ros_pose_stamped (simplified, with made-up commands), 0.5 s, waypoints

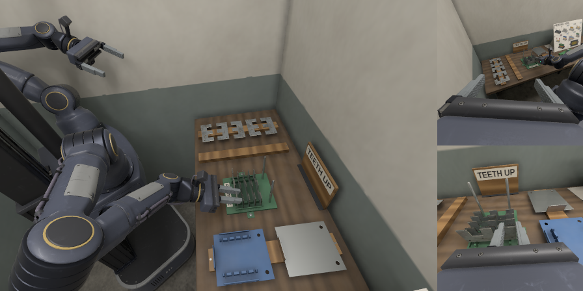R 333 -499 925, 73 -53 -42, -59 -81 0, 24. L 262 60 1241, 53 -73 -43, -84 -52 -14, 110. Base. Camera 95 -754 1508, 42 57 -70, 75 -66 -8
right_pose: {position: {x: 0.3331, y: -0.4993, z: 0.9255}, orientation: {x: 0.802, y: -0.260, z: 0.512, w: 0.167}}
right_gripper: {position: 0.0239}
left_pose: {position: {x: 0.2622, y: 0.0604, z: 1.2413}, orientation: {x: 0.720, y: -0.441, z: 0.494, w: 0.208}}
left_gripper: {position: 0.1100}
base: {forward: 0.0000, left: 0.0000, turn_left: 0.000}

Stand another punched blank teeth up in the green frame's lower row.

right_pose: {position: {x: 0.3331, y: -0.4993, z: 0.9055}, orientation: {x: 0.804, y: -0.260, z: 0.509, w: 0.166}}
right_gripper: {position: 0.0000}
left_pose: {position: {x: 0.2624, y: 0.0607, z: 1.2413}, orientation: {x: 0.719, y: -0.441, z: 0.495, w: 0.208}}
base: {forward: 0.0000, left: -0.0002, turn_left: 0.000}
